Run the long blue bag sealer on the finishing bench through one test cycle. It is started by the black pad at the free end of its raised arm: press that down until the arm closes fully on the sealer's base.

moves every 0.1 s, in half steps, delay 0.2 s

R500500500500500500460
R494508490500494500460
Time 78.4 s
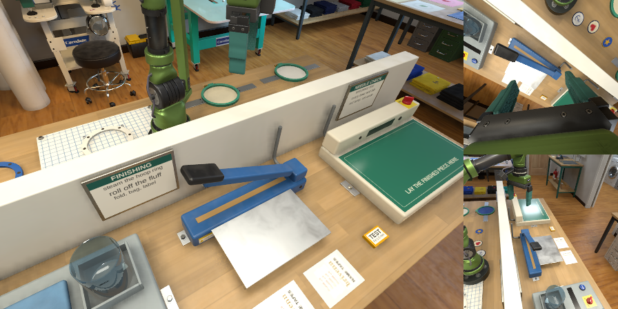C546 R512557369500600500524500597094e461530419

R485520475500482500460
R474534457500474500500
R466548443500468500460
R461558436500466500460
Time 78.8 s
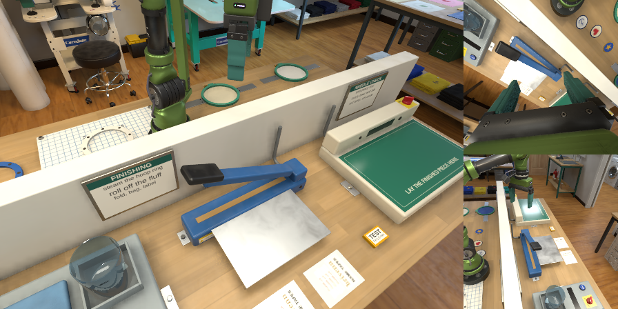C546 R508561364500600500512500599074e460530419

R460564433500466500460
R462570434500466500460
R465576440498466499469
R471578451497464501500
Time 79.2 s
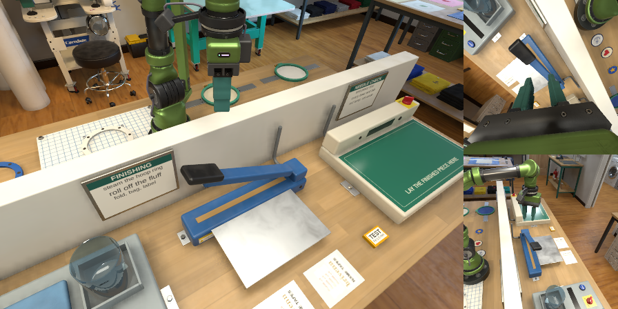C546 R500575349500600501485499599017e462531416

R476576461499464502500
R484568472500468500500
R491556483498470499500
R495544493498476499500
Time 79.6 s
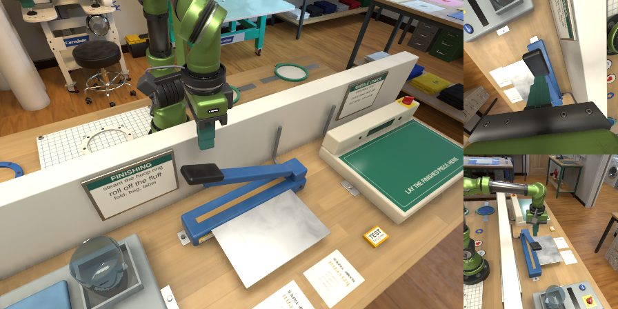C546 R494592341500600501459499591000e464531412

R499530497500486500500
R500516500500492500500
R500506500
hold
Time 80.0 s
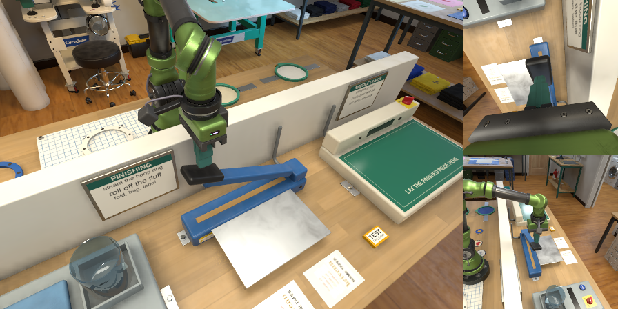C546 R494599340500600500447500585000e464531411

hold
R498512499
R497524498
R493536496
R490546494
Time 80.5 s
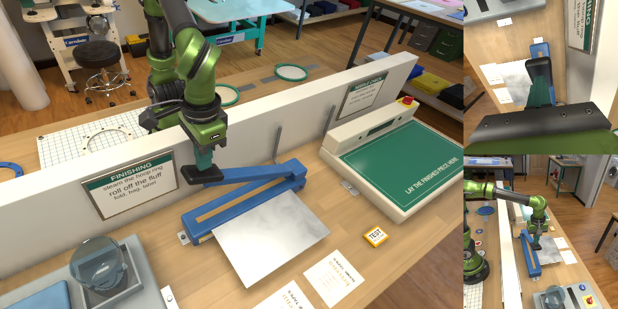C546 R493602339500600500447500585000e465531410

R484560491
R480572491
R478578490
R480580491
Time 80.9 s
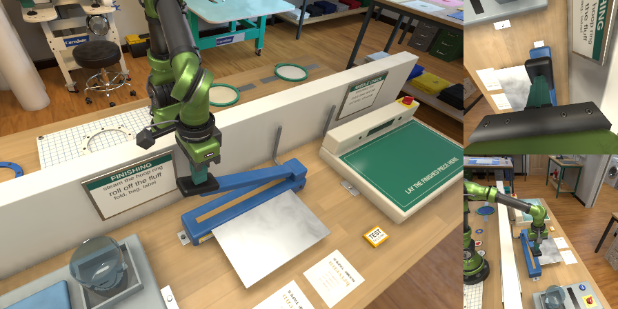C546 R490614337500600499447501585000e466532407

R485576494
R489570496
R492562498
R496552500
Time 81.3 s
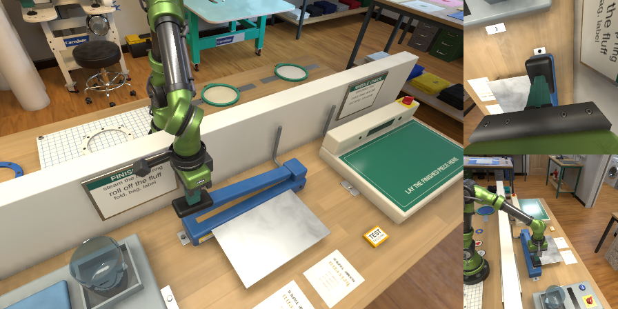C546 R486629335500600499447501585000e469534401

R497540501
R499532502
R499524502
R501520503
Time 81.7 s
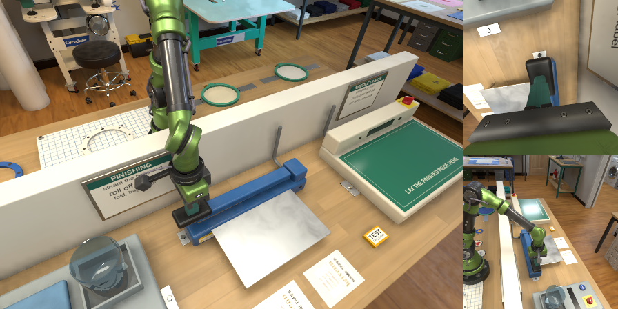C546 R486636334500600499447501585000e471535397

R501520503
R501520503
R501522503
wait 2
R501504503
R502482504
R506456506
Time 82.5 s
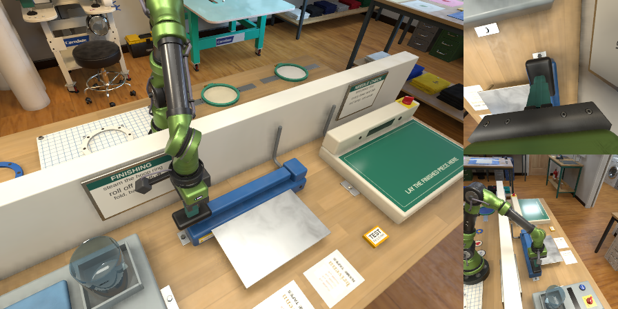C546 R486637334500600500447500585000e471535397

R509438508
R515426511
R520420514
R523422516
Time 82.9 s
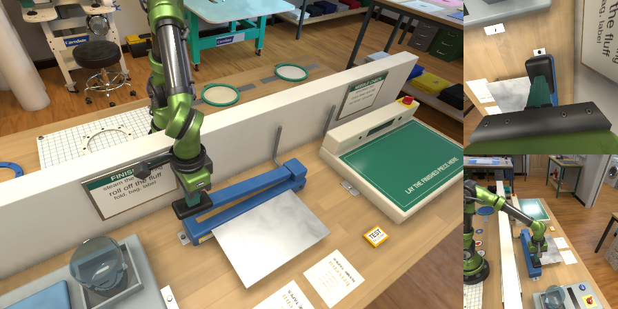C546 R488622336500600500447500585000e468533404

R525428517
R527436518
R525442517500500500540
R523440520500500500540
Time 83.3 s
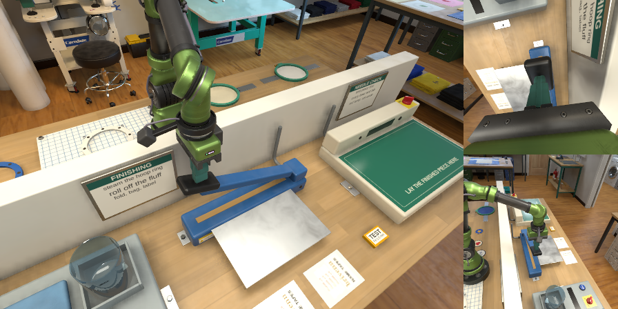C546 R493605339500600500448500585000e465531410

R518434524501500498540
R513426529501500498540
R507426532500500500540
R498436531500500500540
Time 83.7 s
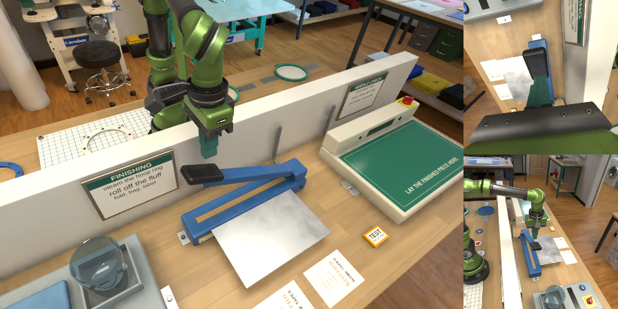C546 R497591344500600500448500585012e463531414

R494450527500500500540
R493464519500500500540
R495476513500500500539
hold
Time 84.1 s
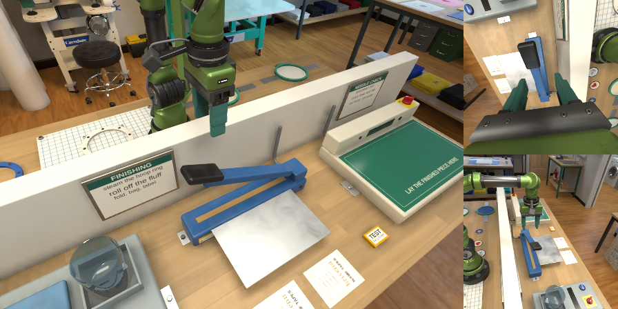C546 R496579350500600500448500585070e459530418

hold
R500500500
hold
hold
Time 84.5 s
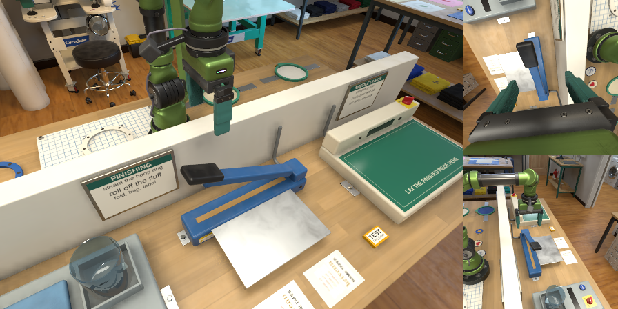C546 R496578351500600500448500585094e459530419

hold
hold
hold
hold
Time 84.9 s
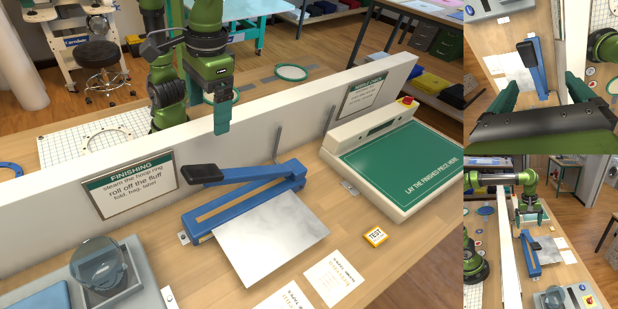C546 R496578351500600500448500585094e459530419

hold
hold
hold
hold
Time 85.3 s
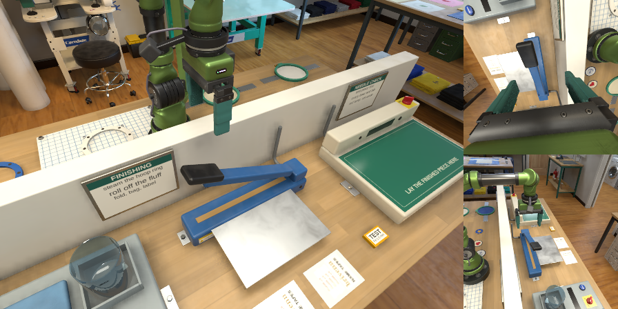C546 R496578351500600500448500585094e459530419

done
